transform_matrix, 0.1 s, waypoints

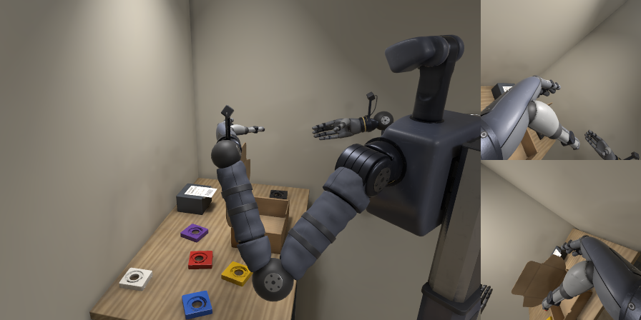R 476 -129 1189, 11 99 -9, 96 -13 -26, 96, tips 15 -12 123, 21 106 124, 4 106 125, -13 107 122, -28 104 102. L 439 289 1293, 20 -98 -4, -98 -20 2, 96, tips 15 12 123, 21 -106 124, 4 -106 125, -13 -107 122, -28 -104 102. Base. Camera -377 934 1618, 73 -56 -39, -61 -79 0
right matrix: 0.270 0.956 0.113 0.476 0.054 -0.132 0.990 -0.129 0.961 -0.261 -0.087 1.189; gripper: 0.096; thumb: 0.015 -0.012 0.123; index: 0.021 0.106 0.124; middle: 0.004 0.106 0.125; ring: -0.013 0.107 0.122; little: -0.028 0.104 0.102
left matrix: 0.023 -0.979 0.200 0.439 -0.032 -0.201 -0.979 0.289 0.999 0.016 -0.036 1.293; gripper: 0.096; thumb: 0.015 0.012 0.123; index: 0.021 -0.106 0.124; middle: 0.004 -0.106 0.125; ring: -0.013 -0.107 0.122; little: -0.028 -0.104 0.102
base: 0.000 0.000 0.000

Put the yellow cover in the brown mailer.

right matrix: 0.272 0.955 0.121 0.476 0.053 -0.140 0.989 -0.129 0.961 -0.262 -0.089 1.189
left matrix: 0.024 -0.980 0.200 0.439 -0.032 -0.201 -0.979 0.289 0.999 0.017 -0.036 1.293
base: -0.003 0.000 0.228
